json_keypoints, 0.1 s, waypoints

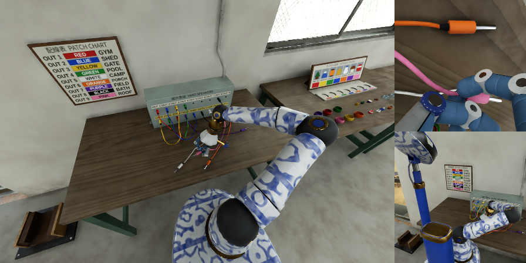R 415 -19 52, -8 35 -93, -25 90 36, 14, tips 0 28 100, 8 0 130, -9 0 130. Base. Camera 15 128 706, 63 -19 -75, -29 -96 0
{"arm": {"points": [425.0, -61.2, 164.4, 418.9, -34.6, 46.3, 410.6, -4.3, 58.4], "thumb": [0.0, 27.8, 100.2], "index": [8.2, 0.3, 129.7], "middle": [-8.5, 0.3, 129.7]}, "base": [0.0, 0.0, 0.000]}

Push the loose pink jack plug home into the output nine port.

{"arm": {"points": [413.7, -126.4, 209.5, 419.5, -92.9, 93.9, 422.2, -73.7, 101.5], "thumb": [0.0, 27.9, 100.1], "index": [-3.5, -1.1, 122.2], "middle": [4.3, -0.5, 120.9]}, "base": [0.1, 0.0, 0.000]}
